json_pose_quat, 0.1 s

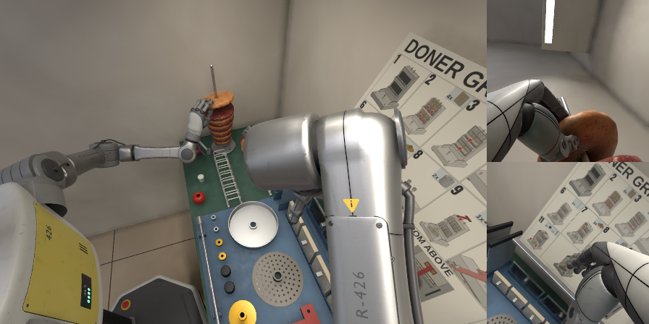R 620 -170 511, 0 0 -100, 100 0 0, 104, tips 9 -10 133, 25 112 135, 7 113 135, -11 113 131. L 649 502 309, 82 58 6, 3 6 -100, 13, tips 16 -35 133, 19 -66 135, 6 -63 135, -12 -60 130. Base. Camera 400 -318 899, 28 60 -75, 88 -46 -4
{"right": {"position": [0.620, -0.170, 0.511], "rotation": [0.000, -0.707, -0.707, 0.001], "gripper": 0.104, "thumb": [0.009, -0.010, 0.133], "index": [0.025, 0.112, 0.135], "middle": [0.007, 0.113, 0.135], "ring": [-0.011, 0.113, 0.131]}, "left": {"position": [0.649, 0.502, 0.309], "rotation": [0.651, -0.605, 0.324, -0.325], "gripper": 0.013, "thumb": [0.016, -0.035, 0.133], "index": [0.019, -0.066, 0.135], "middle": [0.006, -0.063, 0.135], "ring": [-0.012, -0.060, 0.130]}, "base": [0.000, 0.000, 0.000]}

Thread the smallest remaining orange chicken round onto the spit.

{"right": {"rotation": [0.001, -0.707, -0.707, 0.001], "ring": [-0.011, 0.114, 0.131]}, "left": {"position": [0.648, 0.502, 0.309], "rotation": [0.651, -0.605, 0.325, -0.324], "gripper": 0.002, "thumb": [0.016, -0.034, 0.133], "index": [0.026, -0.065, 0.135], "middle": [0.006, -0.064, 0.135], "ring": [-0.012, -0.063, 0.131]}}
